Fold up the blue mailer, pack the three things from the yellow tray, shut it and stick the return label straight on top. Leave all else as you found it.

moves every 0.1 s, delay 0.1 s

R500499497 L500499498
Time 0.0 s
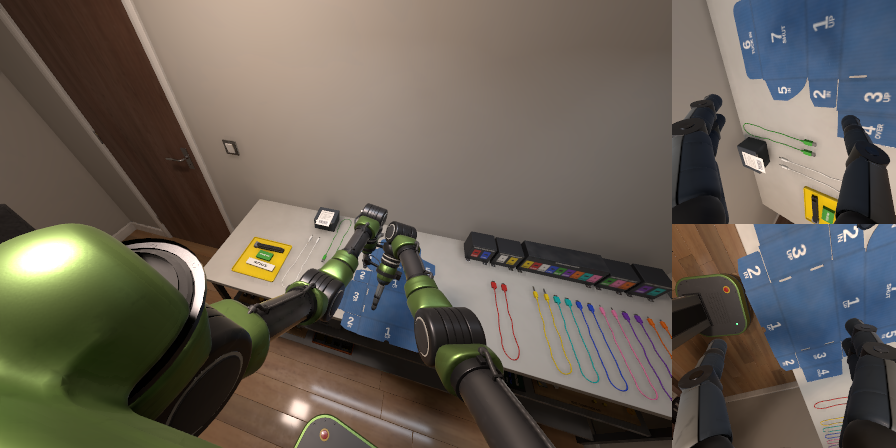C546 R543696360500600500549500587126t500425646i512574647m488574647e554618291 L539699408524588542457548423126t500575645i512426647m488426647e491636322 E530545

E490504
E465515
E433528
E409539
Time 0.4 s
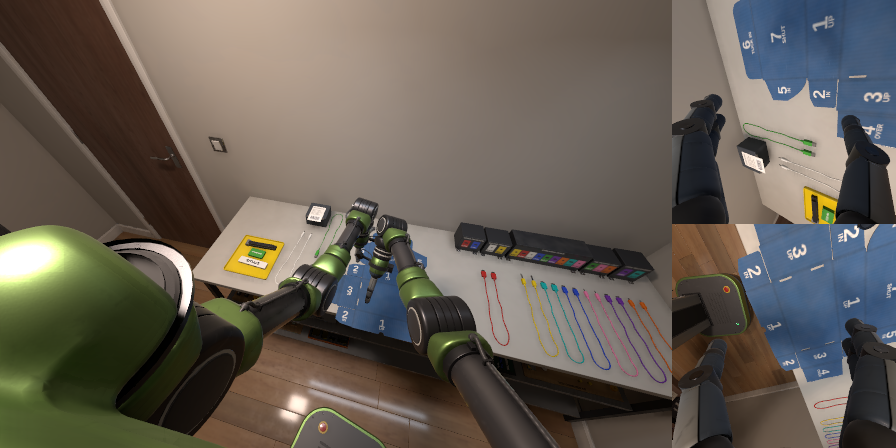C547 R533696363500600500542500591126t500425646i512574647m488574647e549617296 L525698410520588543463548420126t500575645i512426647m488426647e484636321 E525547

E403541
E418535
E448522
R502498498
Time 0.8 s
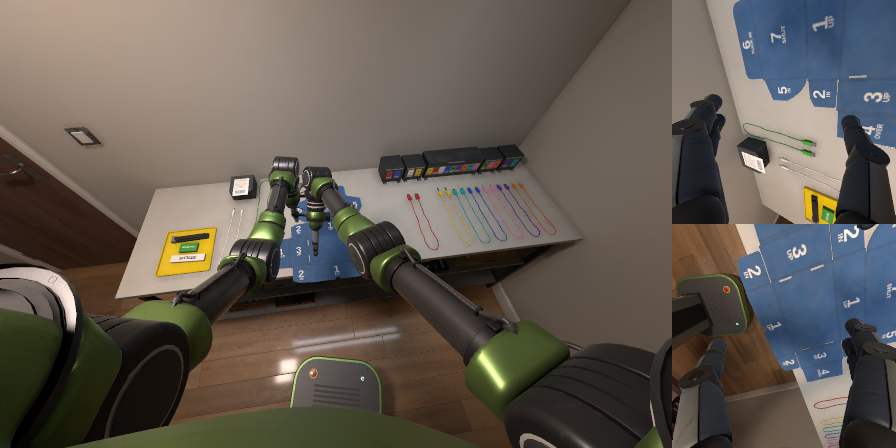C557 R481693367500600500505500600126t500425646i512574647m488574647e521614311 L456695408503588548496548412126t500575645i512426647m488426647e451633310 E503557

hold
hold
hold
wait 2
R505499501501504501500t500501500i500499500m500499500
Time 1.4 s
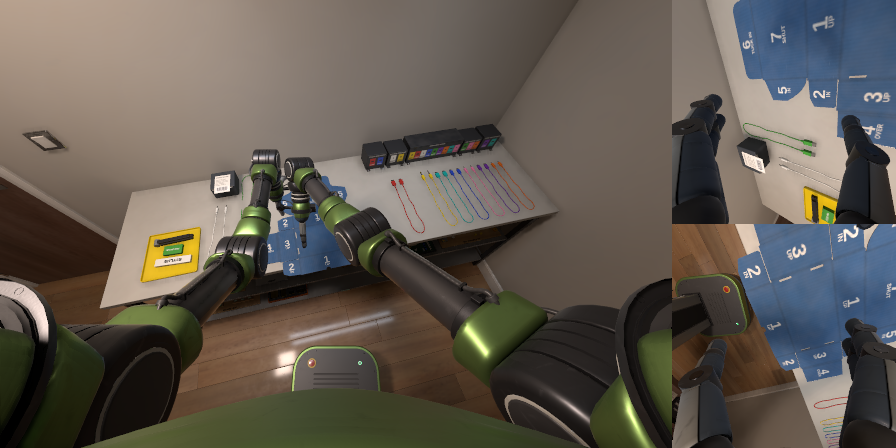C558 R474692366500600500499500600126t500425646i512574647m488574647e517614312 L446695405500588548501548412126t500575645i512426647m488426647e447632307 E500558

R509500504502508502500t500505502i500496501m500496501
R513500506503511502500t500503500i500498500m500498500
R514500506503512502500t500505502i500496501m500496501
R517498506504516503500t500500499i500498499m500498499
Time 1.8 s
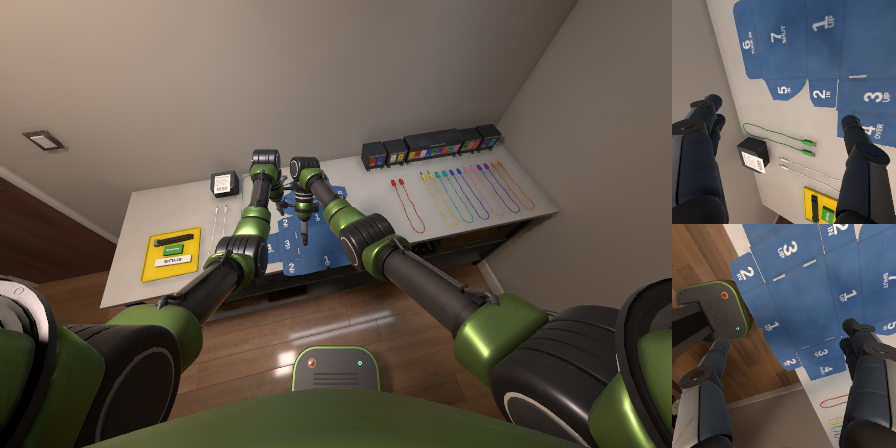C558 R476692368499600502509498600125t500429646i512571647m488571647e520618311 L447695405500588548501548412126t500575645i512426647m488426647e447632307 E500558

R519497506505519504500t500502500i500498500m500498500
R520498506506521505500t500510502i500493502m500493502
R518498507506521505500t500503499i500496499m500496499 L499498496t500496500i500504500m500504500
R516499506506521504500 L490498480503499499500t500496501i500503501m500503501
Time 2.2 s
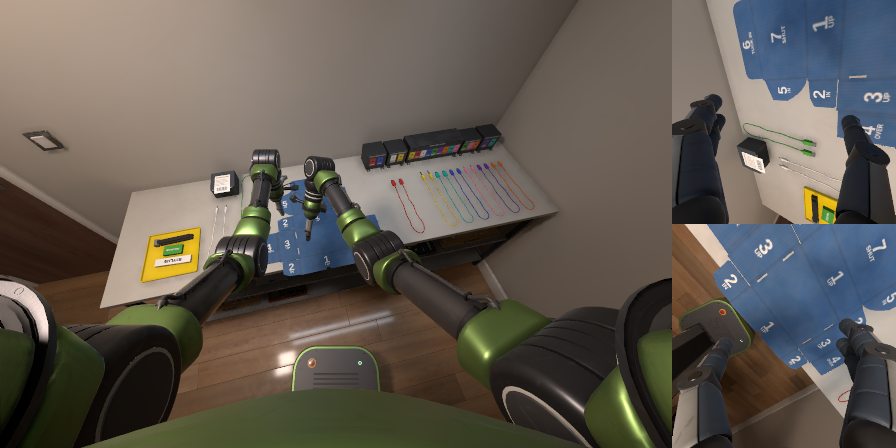C558 R482692371495599509532493594114t500435648i512566648m488566648e527627306 L446695405500588548501548412126t500575645i512426647m488426647e447632307 E500558

R515499506506521504500t500502498i500499499m500499499 L482498461505499497500t500489504i500508503m500508503
R513499504506521504500t500502499i500497499m500497499 L485498446507499496500t500496500i500504500m500504500
R512499503506520505500t500504500i500495500m500495500 L494497442508499495500t500494499i500507499m500507499
R510499503507520504500t500504500 L507497442508498495500t500496498i500503499m500503499
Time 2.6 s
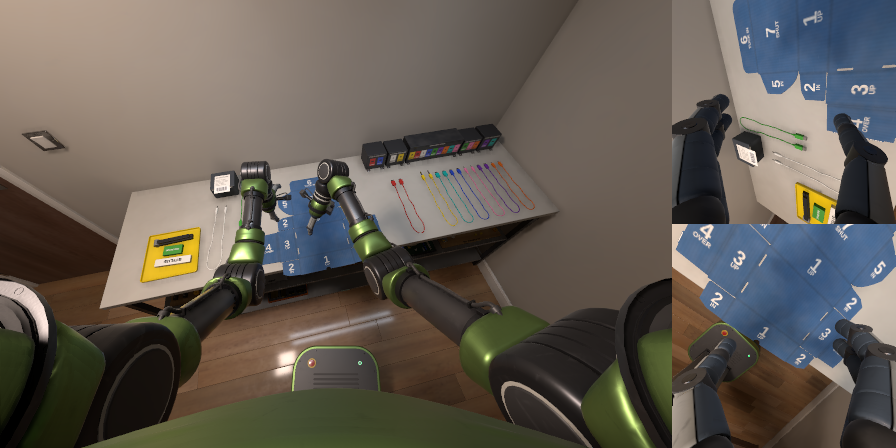C558 R487692374493598518556489582108t500437646i512562647m488562647e534635299 L442694392502585553503553415116t500567647i512434648m488434648e445642294 E500558

R510499503507520504500t500504500i500495500m500495500 L516498443507498495500t500495501i500503501m500503501
R509499503506520504500t500504500i500495500m500495500 L524498444507498496500t500500499i500501499m500501499
R508500503506519505500t500504500i500495500m500495500 L529499444507499496500t500493499i500508499m500508499
R506500502506519505500t500504500i500495500m500495500 L534498444507499495500t500492499i500509499m500509499
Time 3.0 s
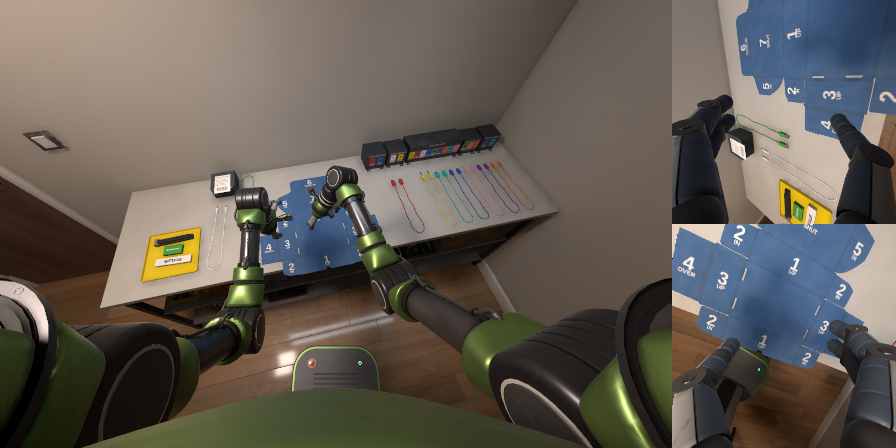C558 R490692376494596527575487565098t500441646i512556647m488556647e538641293 L447694373506579561509560421108t500563646i512438647m488438647e446653270 E500558

R505500501506518504500t500504500i500495500m500495500 L535498445507499495500t500490499i500510499m500510499
R503499500506515503500t500504500i500495500m500495500 L532498453506499496500t500497500i500503500m500503500
R502499500505512503500t500504500i500495500m500495500 L527499463505499497500t500489501i500509501m500509501
R501500500504510503500t500504500i500496500m500496500 L524499470504499497500t500495500i500505500m500505500
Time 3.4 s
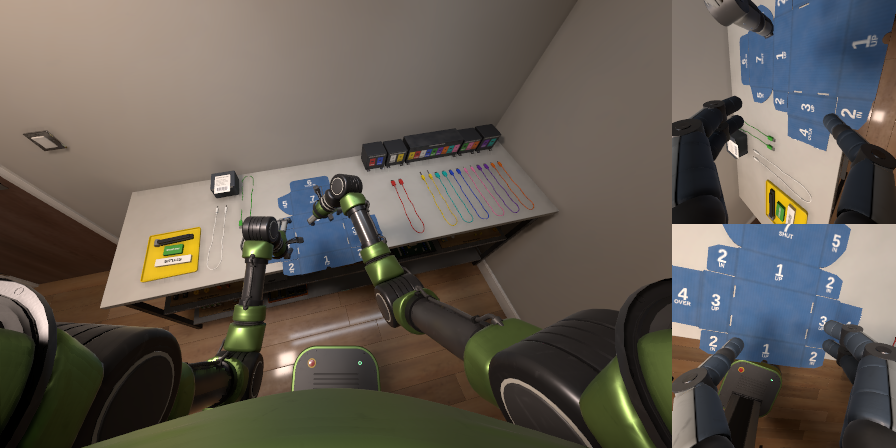C558 R492692378496594534588487546087t500446646i512550646m488550646e541645287 L459693355509573567513566426089t500554646i512447647m488447647e448657248 E500558

R501500501503509503500t500504500i500496500m500496500 L523500472503499497500
R501500500503509502500t500505500 L523499472503500497500t500498499i500504499m500504499
R501499500503509502500t500505500i500496500m500496500 L524499472504500497500t500495500i500504500m500504500
R501499499503509502500t500505500 L524499471504500497500t500486499i500510500m500510500
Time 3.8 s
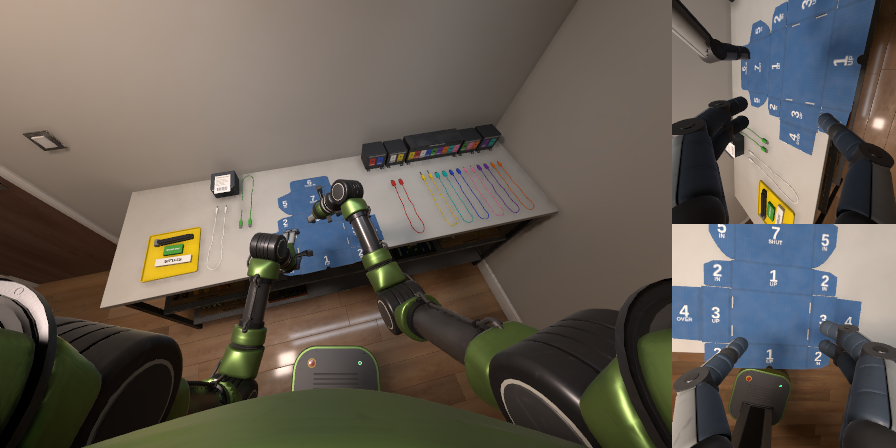C558 R492692378498592539593488534077t500452646i512546646m488546646e542648283 L469693344510570571516569430075t500546645i512454646m488454646e445656232 E500558

R502499499503509502500t500504500i500496500m500496500 L524499471504499498500t500495500i500505500m500505500
R501499499503509502500i500498500m500498500 L524499471504499498500t500496500i500505500m500505500
R501499500503509502500t500505500i500496500m500496500 L525499472504500498500t500494500i500507500m500507500
R501499500503509502500t500511499i500491500m500491500 L525499472503500497500t500498500i500501500m500501500
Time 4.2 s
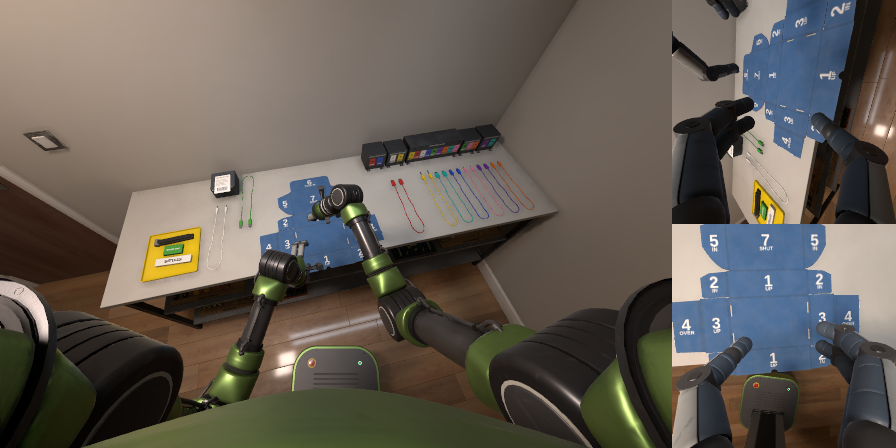C558 R492692379500591542597490523069t500456646i512542646m488542646e543649280 L478692334511566575519572433059t500538645i512461647m488461647e440654224 E500558

R501500500504510503500t500505500i500496500m500496500 L523499473503500497500t500501500i500501500m500501500
R500500500504513503500t500506500i500495500m500495500 L516499481
R500499500505514504500t500498500i500501500m500501500
R500499500504511503500
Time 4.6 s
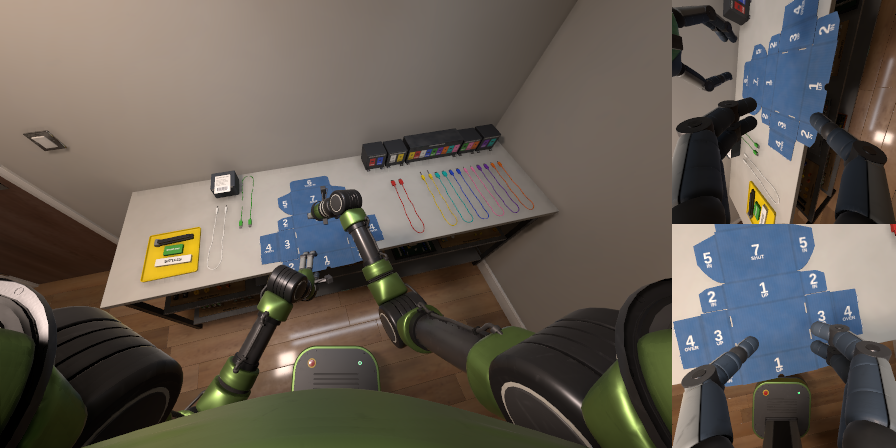C558 R492692379503589545599492510056t500463645i512537647m488537647e544650278 L484692328512563576521574436059t500538645i512462647m488462647e435653220 E500558

Ri500501500m500501500
hold
hold
hold
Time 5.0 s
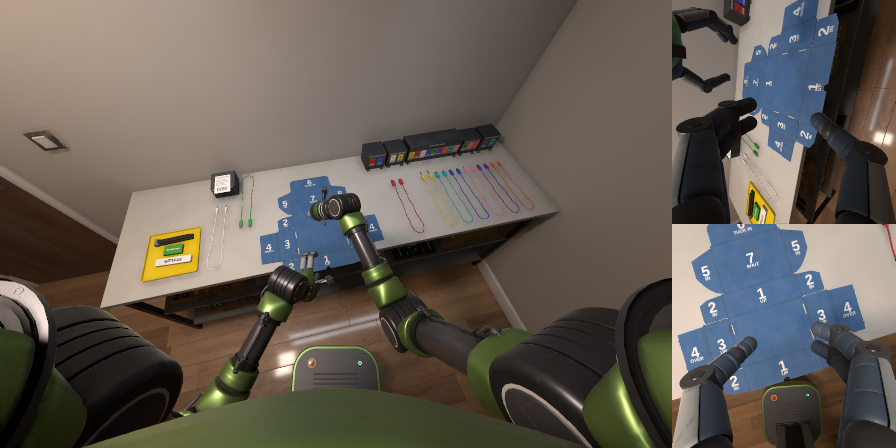C558 R492692379504588547600494502060t500461645i512538646m488538646e544651275 L484692327513563576521573435059t500539645i512462647m488462647e435653219 E500558

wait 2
R501499498 L501499498
R501499497 L501499497
hold
R501499498
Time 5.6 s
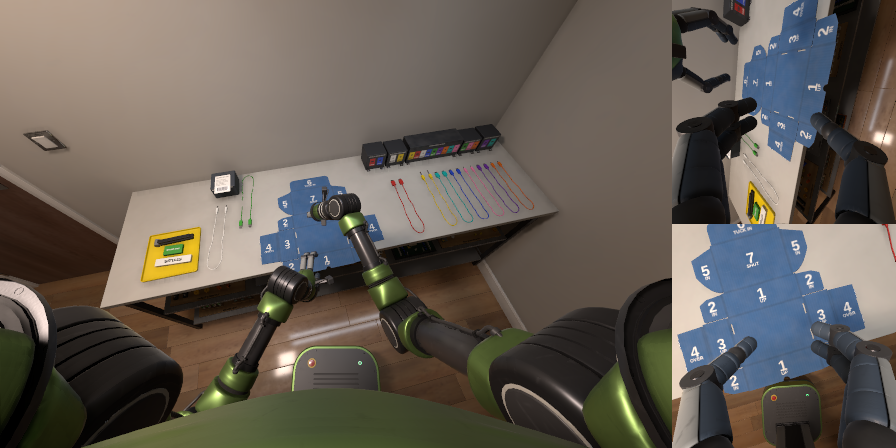C558 R493692379504588547600494502060t500461645i512538646m488538646e544651275 L484692327513564576521573435059t500539645i512462647m488462647e434653219 E500558

hold
hold
B504498504
B514491515
B527482530
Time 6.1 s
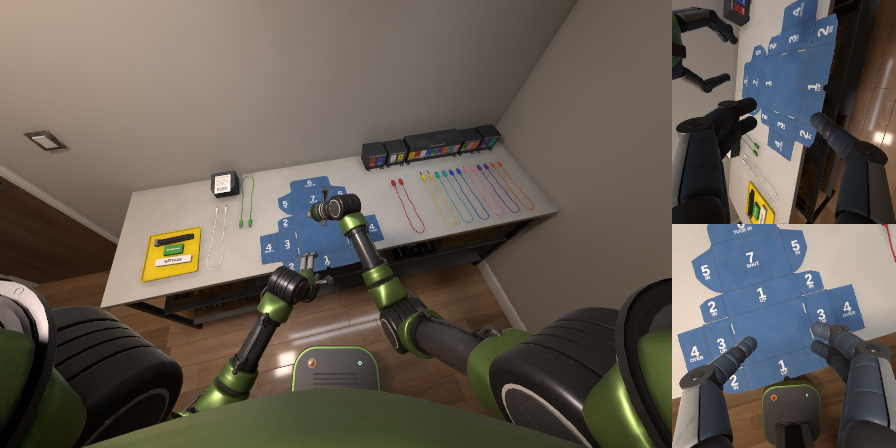C558 R493691379504588548600494502060t500461645i512538646m488538646e544651275 L484692327513563576521573435059t500539645i512462647m488462647e435653220 E500558

B538476540
R505503506 B542474544
B539476541
B529482531
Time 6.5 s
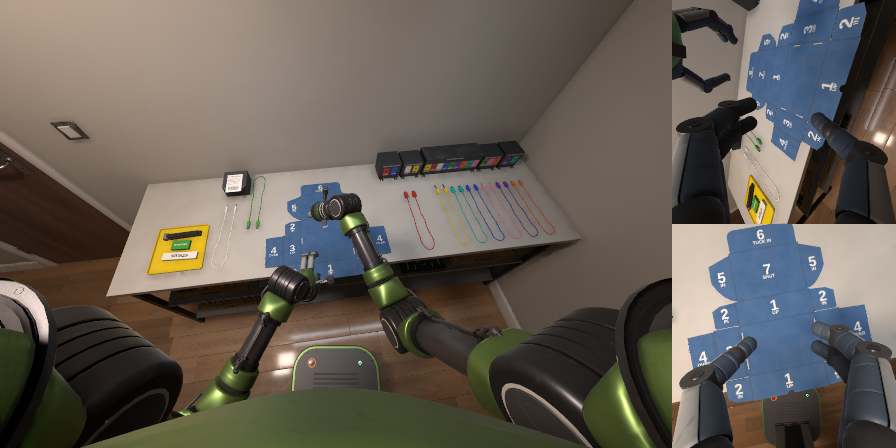C558 R493691380504588548600494502060t500461645i512538646m488538646e544651276 L485692328513563576521574435059t500539645i512462647m488462647e435653221 E500558

B515492516
hold
hold
hold
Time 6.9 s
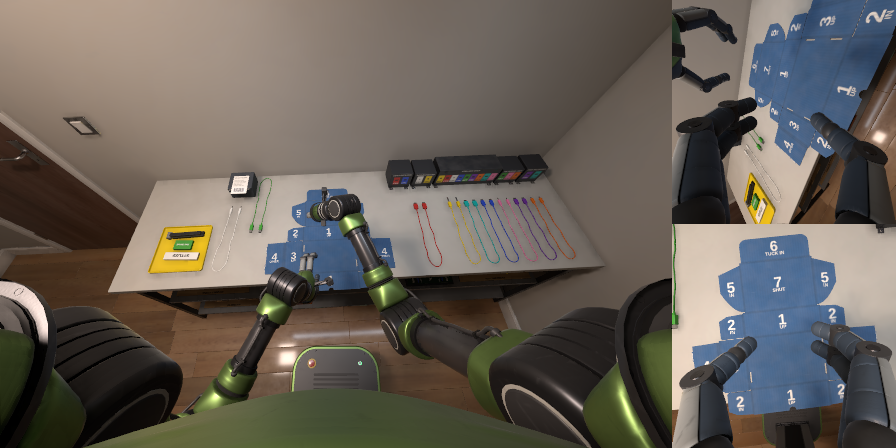C558 R492691377504588547600494503060t500461645i512538646m488538646e543651272 L483692325513564576521573435059t500539645i512462647m488462647e433652216 E500558

hold
hold
hold
hold
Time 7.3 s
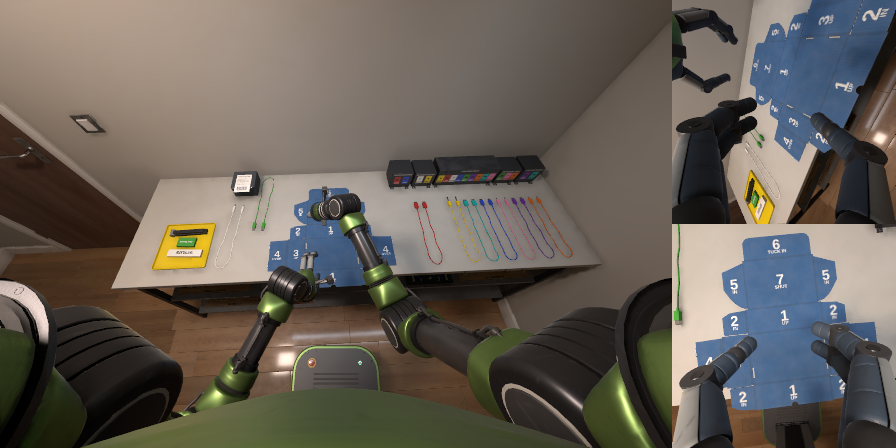C558 R493692379504588547600494502060t500461645i512538646m488538646e544651276 L484692327513563576521573435059t500539645i512462647m488462647e435653220 E500558

hold
hold
hold
hold
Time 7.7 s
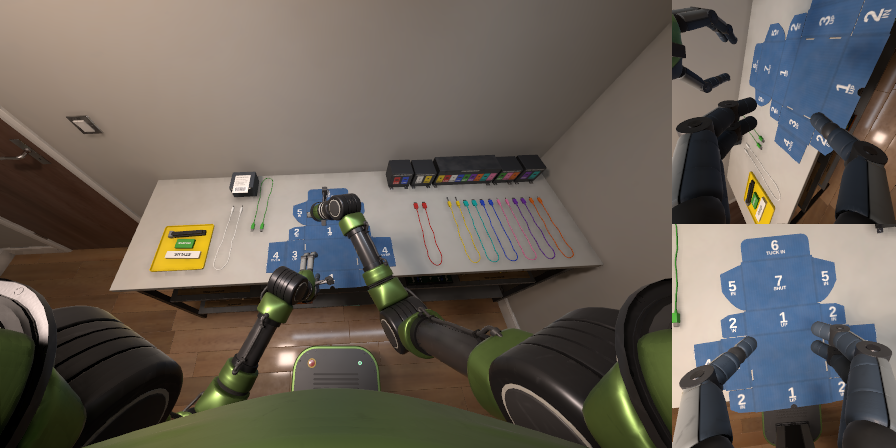C558 R493691379504588547600494502060t500461645i512538646m488538646e544651274 L484692327513564576521573435059t500539645i512462647m488462647e434652219 E500558

hold
R501503501 L501503500
R501508499e500509500 L501509499e500509500
R500516498e500518500 L500517498e500518500
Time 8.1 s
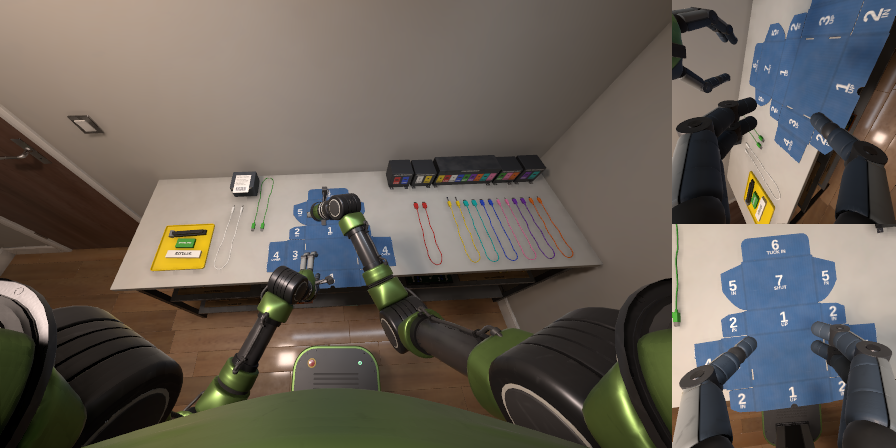C558 R493692379504588547600494502060t500461645i512538646m488538646e544651275 L484692327513563576521573435059t500539645i512462647m488462647e434653219 E500558

R500524497e500525500 L500524498e500525500
R500530499e500526500 L500530499e500526500
R501529499e500525500 L501529499e500526500
R501527499e500525500 L501527500e500525500
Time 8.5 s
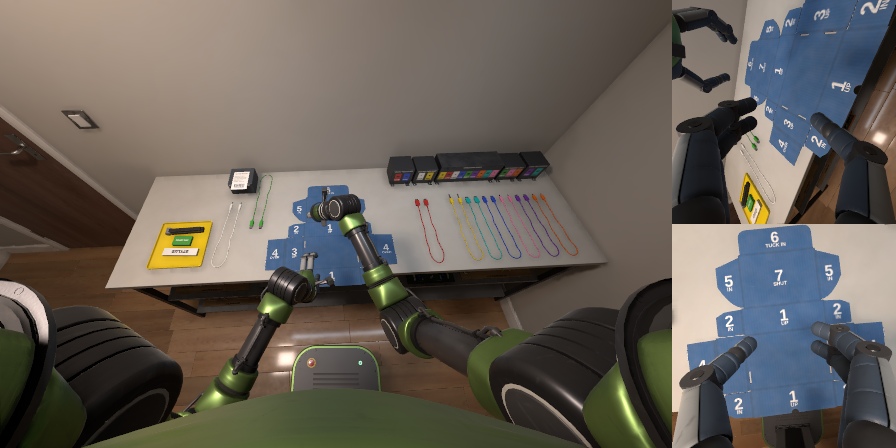C558 R493692379504588548600494502060t500461645i512538646m488538646e544651275 L484693327513563576521573435059t500539645i512462647m488462647e434652219 E500558

R501524499e500524500 L501523499e500525500
R500523499e500524501 L500523499e500525500
R500523499e500525501 L500523499e500525500
R500523499e500525501 L500523499e501525501
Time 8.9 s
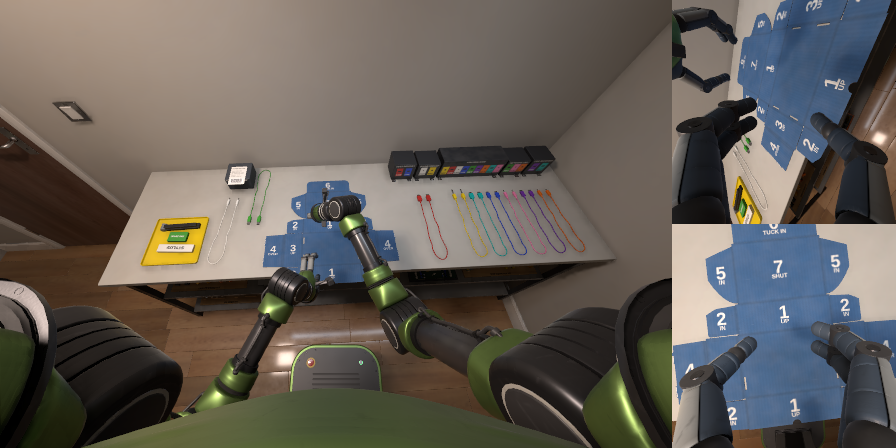C558 R493693379504588547600494502060t500461645i512538646m488538646e544652275 L484694327513563576521573435059t500539645i512462647m488462647e434654219 E500558

R501520499e500525501 L501520499e501525501
R501513499e500520501 L501513499e501520501
hold
hold
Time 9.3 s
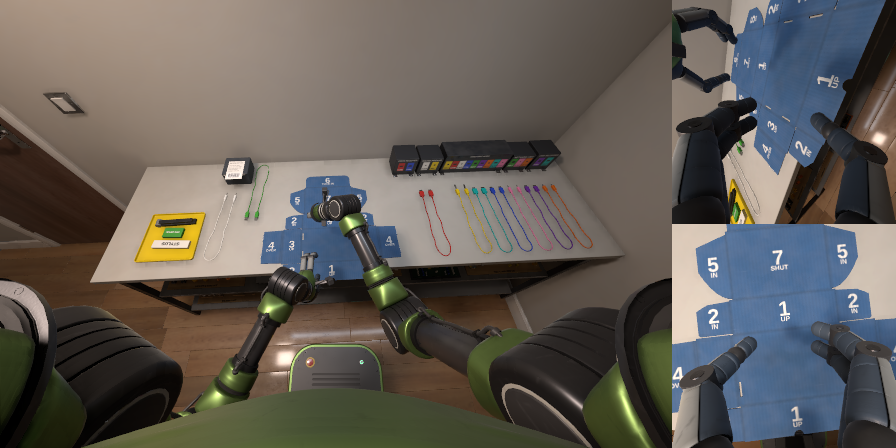C558 R493692379504588547600494503060t500461645i512538646m488538646e544651275 L484693327513563576521573435059t500539645i512462647m488462647e434653219 E500558

R500499499
hold
hold
R501521501 L505520500500497504500
R502542502 L511539500500494508500
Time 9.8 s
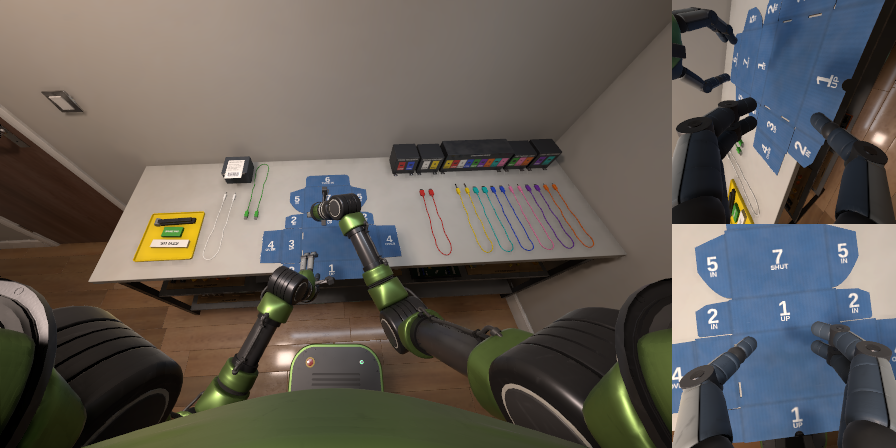C558 R493691379504588547600494502060t500461645i512538646m488538646e544651275 L484692327513563576521573435059t500539645i512462647m488462647e434653219 E500558

R503557502 L515553500500492510500
R503557502500500500500 L515551500500492510500
R502550501 L511536499500494507500
R501540500
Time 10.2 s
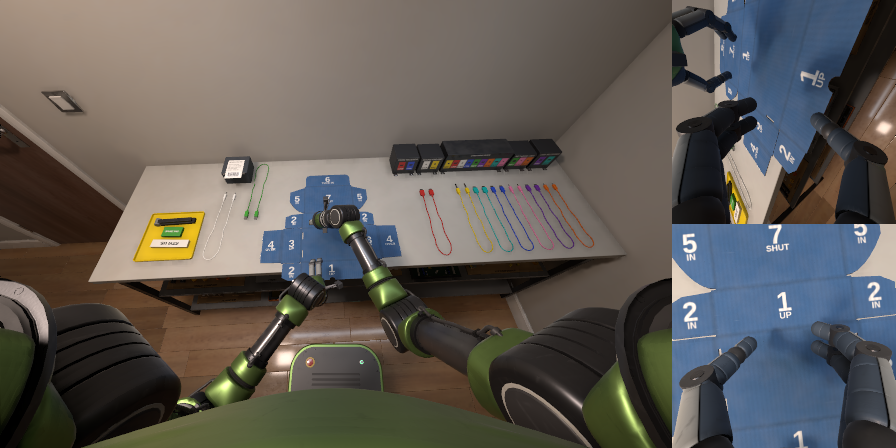C558 R493709380504588547600494502060t500461645i512538646m488538646e544651276 L488708327499564577518575437059t500539645i512462647m488462647e434654226 E500558

R501530500
R501523499
R501516498
hold
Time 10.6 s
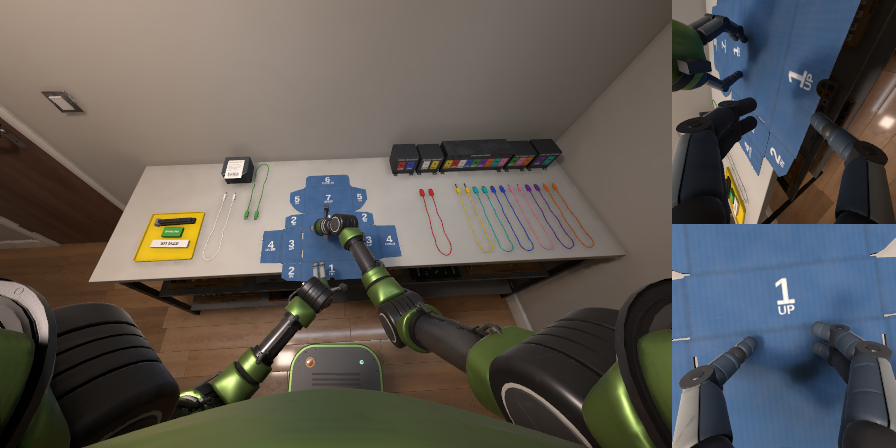C558 R493719381504588548600494502060t500461645i512538646m488539646e543650278 L489712327495564577518576438059t500539645i512462647m488462647e434655229 E500558

Rt500499501
Rm500498502
Rt500498501
hold
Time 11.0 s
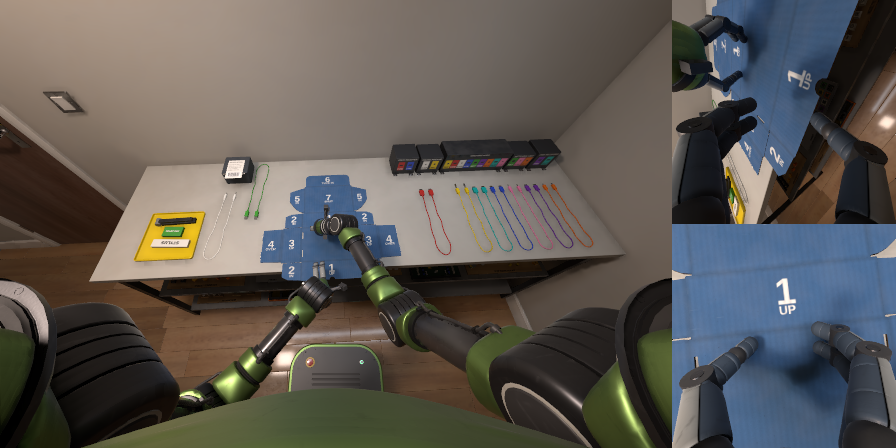C558 R493719382504587549600494502059t500462645i512538646m488540645e543650280 L489712328496564577518576438059t500539645i512462647m488462647e434655230 E500558

Rt500497502m500497503
L500501502
L500502504
Rm500497502
Rt500496501m500497502
hold
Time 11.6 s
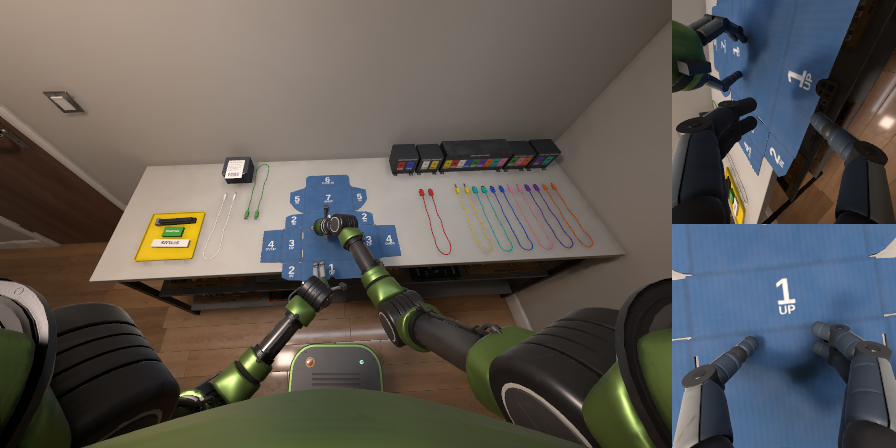C558 R493719382504587549600494502059t500462646i512538646m488539646e543650280 L489713329496564577518576438059t500539645i512462647m488462647e435655231 E500558

Rm500496502
hold
R502517498 L500501502
R502519498t500496500 L500505502499500500500
R502522498 L500509502
Rt500495500 L500508502
R502522498 L500505503
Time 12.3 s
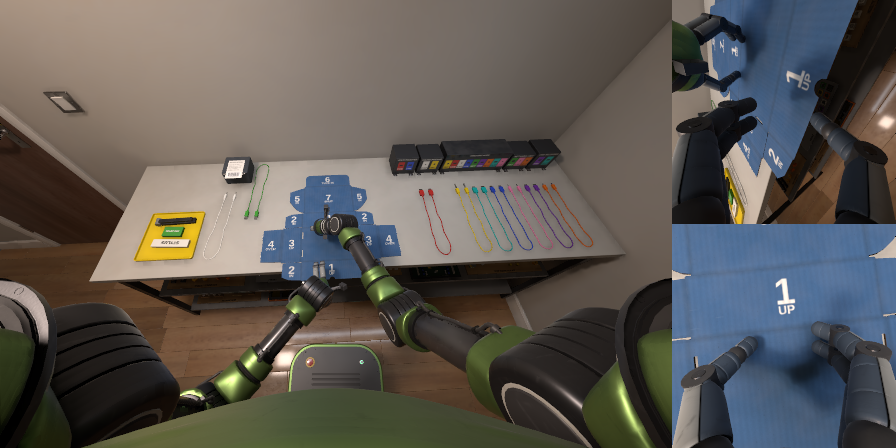C558 R493719383505587549600493502060t500462645i512538646m488539646e542650280 L489714329496564576518576437059t500539645i512462647m488462647e435655232 E500558

Rm500496502 L500502508
Rt500495501 L499501513
L499500517
L499500517
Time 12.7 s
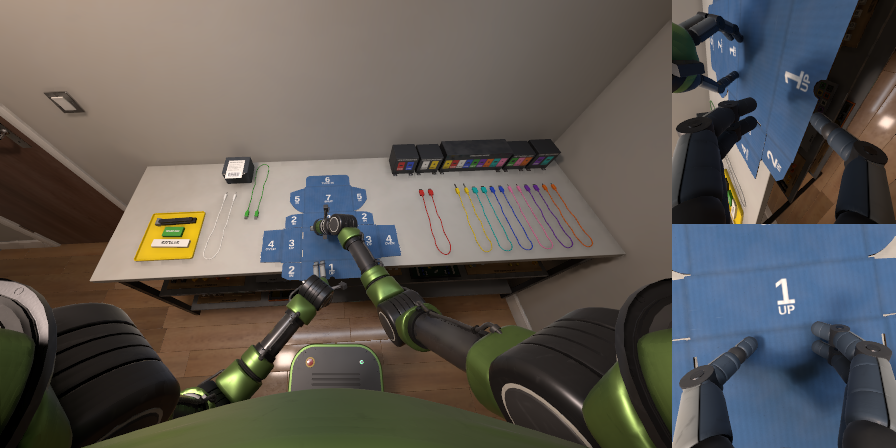C558 R493719383505587549600493502060t500462645i512538646m488539646e542650281 L489715331496564576518576437059t500539645i512462647m488462647e436655232 E500558

L499500513
hold
Rt500495502 L499503510t500496501
Rt500494502m500495502 Lt500495501
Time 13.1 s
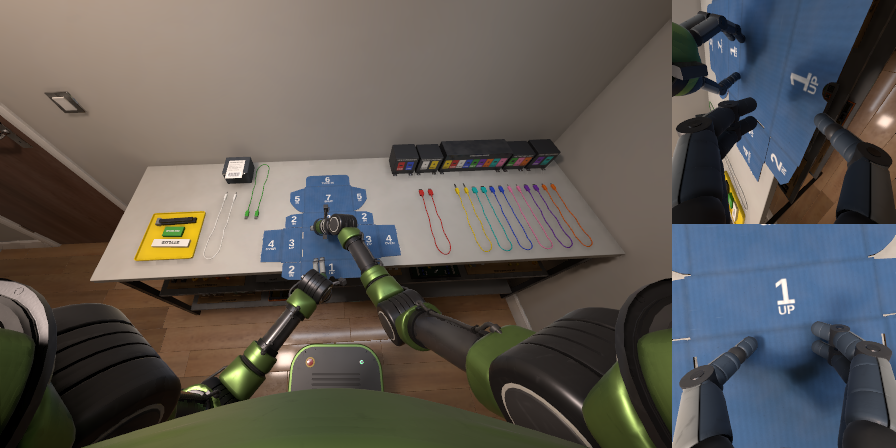C558 R493719383505587549600493502060t500461645i512538646m488539646e542650282 L489714334496566575517575436063t500543645i512462647m488462647e438656235 E500558

L500503509t500494501
Lt500493501
Lt500492501
Lt500491501
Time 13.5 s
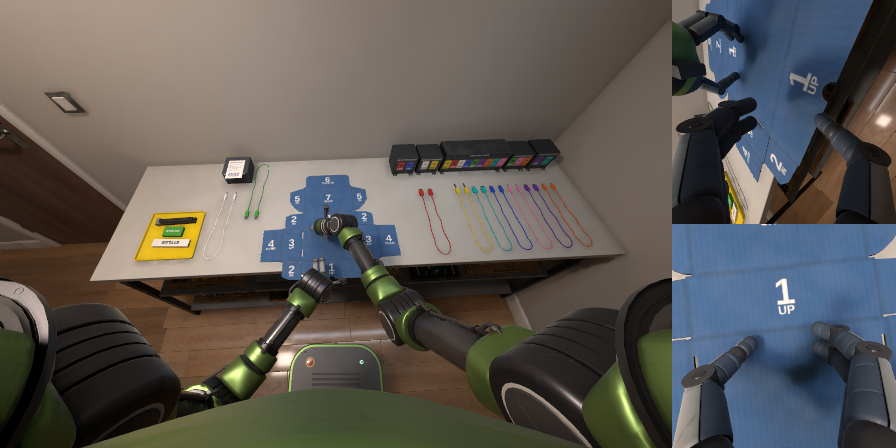C558 R493719384505587549600494502060t500461646i512538646m488538646e542650282 L489714334496566575517574435063t500542645i512462647m488462647e438656235 E500558

L500499509
L500496510t500491500
L500492510t500491500
Rt500494500 L500488510
Rt500494500 L501485510t500489499
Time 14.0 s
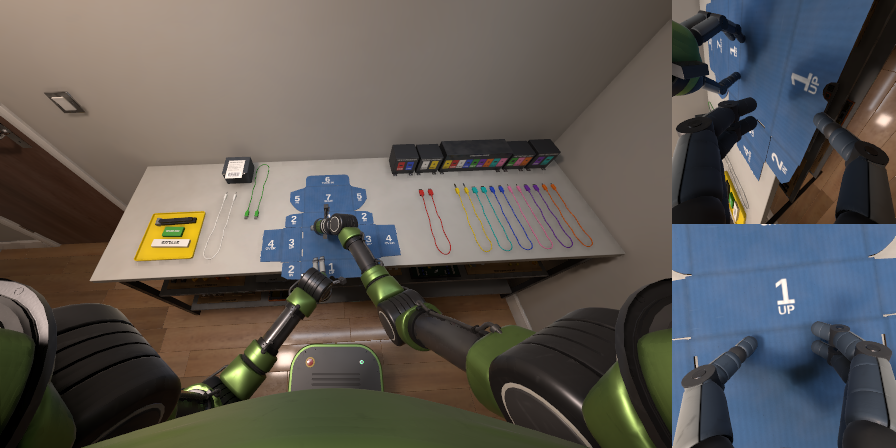C558 R493719383504587549600494502060t500461646i512538646m488538647e542650281 L488713334496566575517574435063t500542646i512462647m488462647e438656234 E500558

L501483511t500488499
L500481513502502498500
L499480516502504496500t500487499
L499480519503505494500
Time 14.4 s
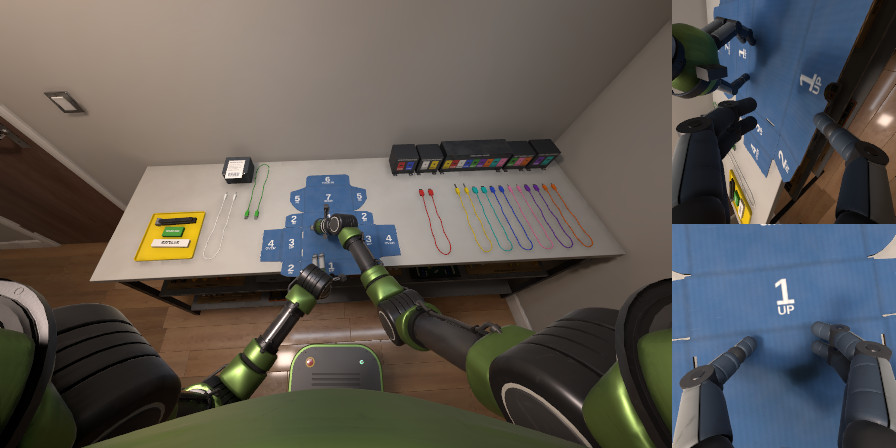C558 R493719383505587549600493502060t500461645i512538646m488538646e542650281 L488707335496566575517574435062t500542646i512462647m488462647e438656234 E500558

L498481519503505494500t500487498
L496486507502503497500
L494496490501499500500
Rm500496502 L491512477501496503500
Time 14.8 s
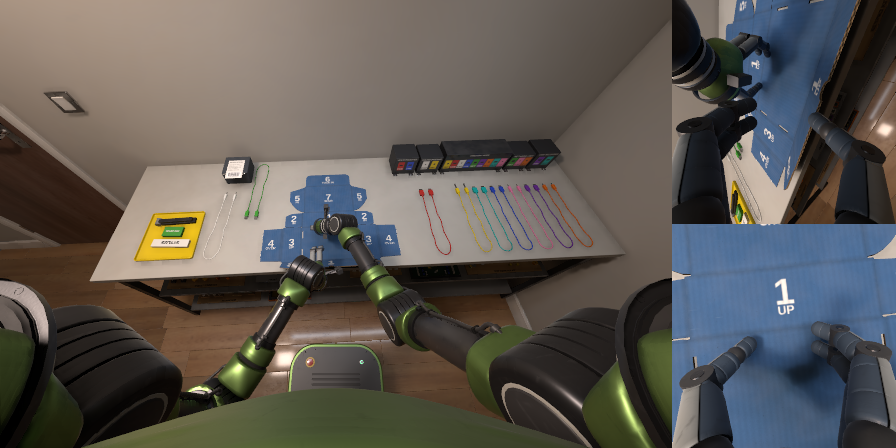C558 R493719383505587549600493502060t500460645i512538646m488538646e542650281 L488700338505565576517574435056t500535645i512462647m488462647e440656233 E500558

L490529473500494505500t500504501
Rt500495501 L490537481500495504500t500509501
L493537492500496503500
L495526502
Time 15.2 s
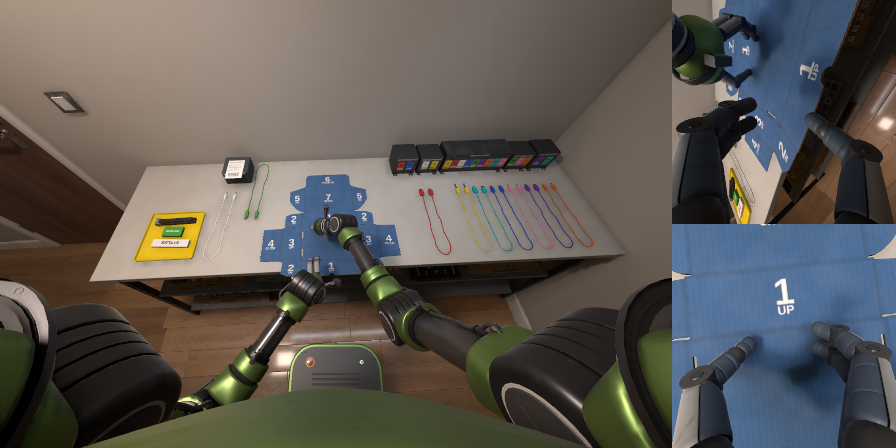C558 R493719383505587549600493502060t500460645i512538646m488538646e542650281 L484709329497565576518576437056t500535645i512462647m488462647e434654228 E500558

Rt500495501m500497502 L498513509t500502500
L499503513
L499500513
L499495511
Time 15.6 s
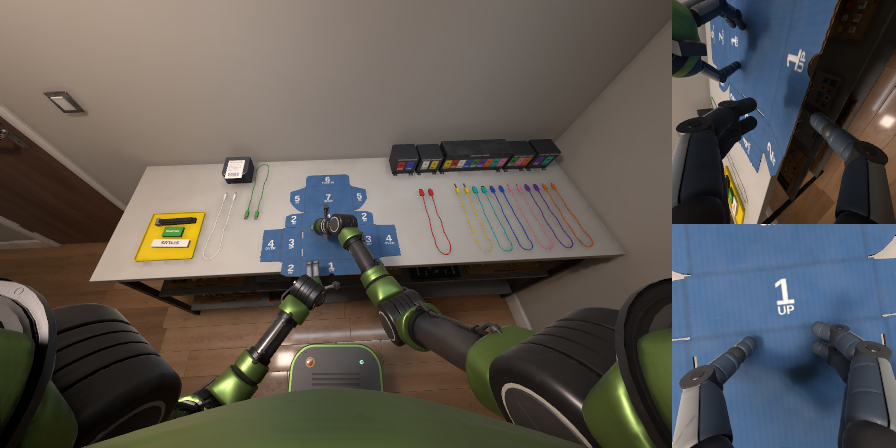C558 R493719383505587549600493502060t500461645i512538646m488538646e542650280 L483714330495564576518576437059t500538645i512462647m488462647e435655229 E500558

L500491508500501499500
L499486508500501497500
L498484509499502495500
L497481512498503492500
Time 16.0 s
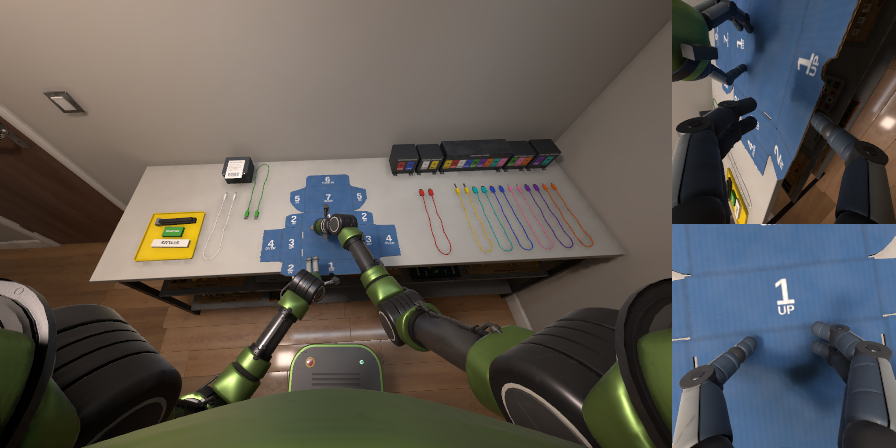C558 R493719383505587549600493502060t500461645i512538646m488538646e542650280 L483711333497564577518576437059t500539645i512462647m488462647e436655229 E500558

Rt500495501 L496480516496503490500
L494480521495502487500
L493483526493501484500t500498500
L491487529492498483500t500496500
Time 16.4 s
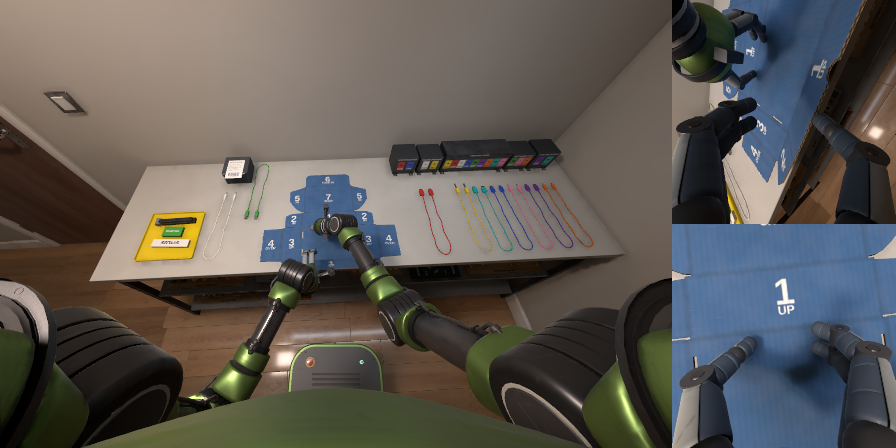C558 R493719383505587549600493502060t500461645i512538646m488538646e542650280 L482704337507567574525570433062t500542645i512462647m488462647e440655230 E500558

Rt500496501 L488491531491496483500
L485497533491494484500t500494500
L483502534490493486500t500493500
L481508533489491488500t500493500
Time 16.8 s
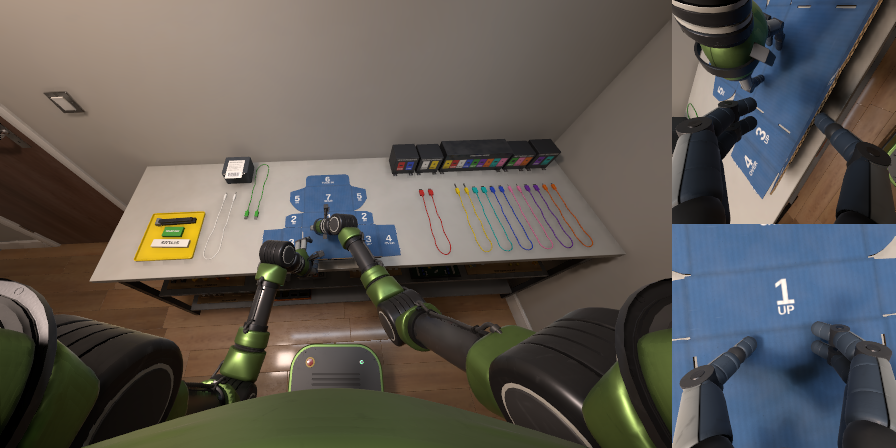C558 R493719383505587549600493502060t500461645i512538646m488538646e542650281 L478700348520572566543554428063t500543645i512462647m488462647e446657241 E500558

L482513532487491491500t500493500
Rm500497502 L483519531487490492500t500493500
L485522528487490493500
L489518519491493495500t500494500
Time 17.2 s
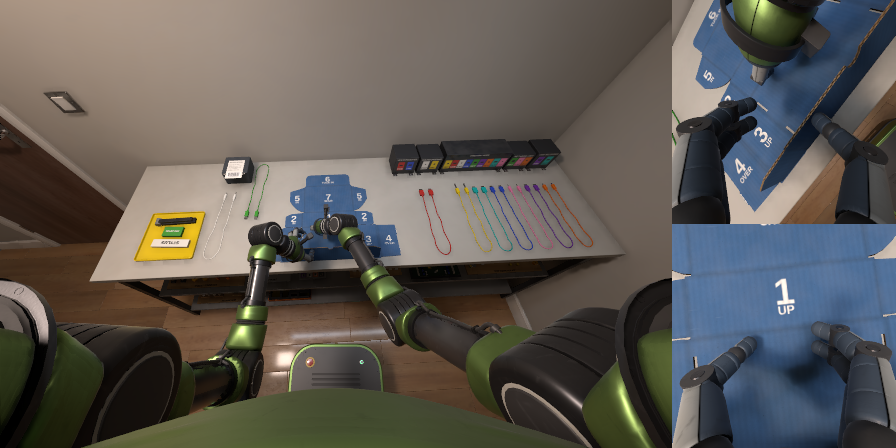C558 R493719383505587549600493502060t500461645i512538646m488538646e542650280 L473703357523578559555539426060t500539646i512462647m488462647e447657252 E500558

L494511511495496498500
Lt500496500
hold
Lt500497500
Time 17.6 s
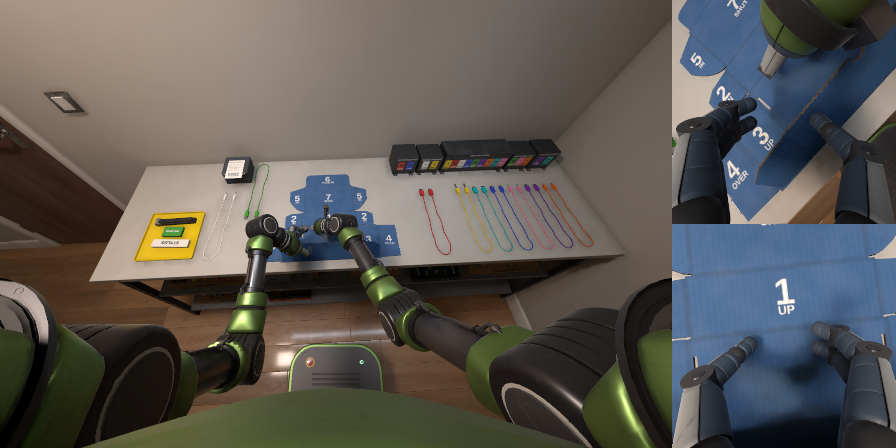C558 R493719383505587549600493502060t500461645i512538646m488538646e542650280 L470707361524581554561531427058t500538646i512462647m488462647e447656259 E500558

L500503499500499500500
L501498486499494497500
L501494471497488493500t500498499
L501490463495485491500
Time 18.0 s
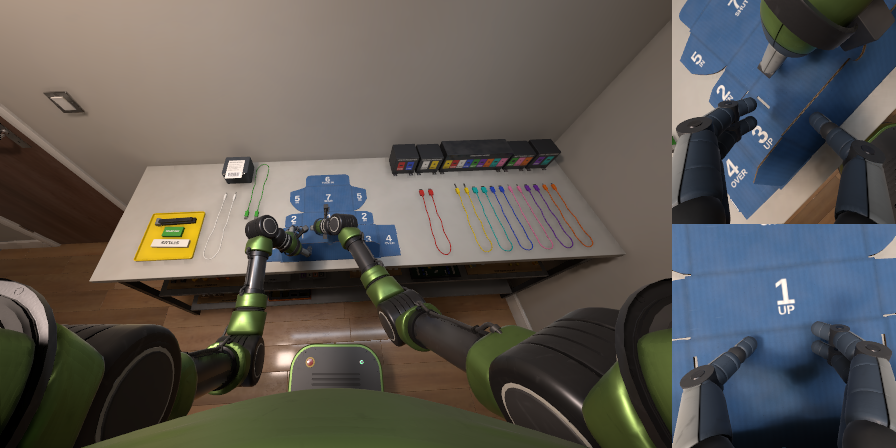C558 R493719383505587549600493502060t500461645i512538646m488538646e542650280 L470706359523581554563530428057t500537646i512462647m488462647e447657257 E500558

R503520495 L500489464494484490500t500500499
R506508495 L499488469492484490500t500501500
R512495494 L497488473491484490500t500501500
R525492489t500497501m500499502 L494489476490484490500t500502500
